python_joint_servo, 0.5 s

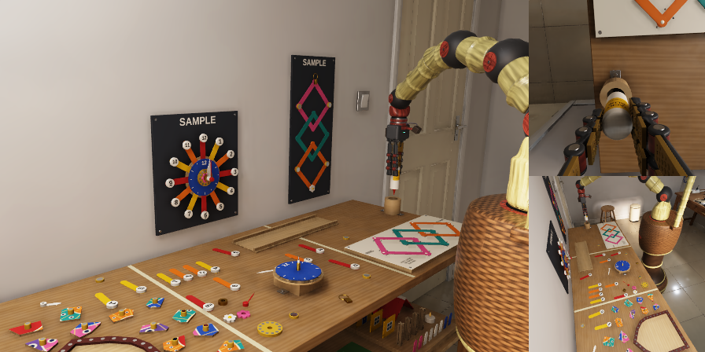R joints 30 53 15 50 0 62 -35, 719 -395 178, -1 0 -100, -10 100 0, 33. Torso joints 267. Base. Camera -344 1097 527, 77 -60 -21, -62 -79 1
arm.servo_j([0.521, 0.924, 0.266, 0.865, -0.003, 1.084, -0.618])
arm.gripper.move(0.033)
torso.move(0.267)
base.move(0.000, 0.000, 0.000)

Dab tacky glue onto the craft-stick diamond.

arm.servo_j([0.521, 0.964, 0.277, 0.848, 0.000, 1.041, -0.619])
arm.gripper.move(0.030)
